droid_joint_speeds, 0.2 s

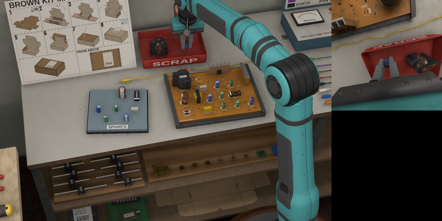R joints -19 14 92 0 74 19, 750 243 874, 0 0 -100, 0 100 0, 14. Camera -687 559 2287, 62 -10 -77, -16 -99 1

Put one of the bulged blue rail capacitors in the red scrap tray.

[-0.01, 0.05, 0.10, 0.00, -0.15, 0.01, 1.00]
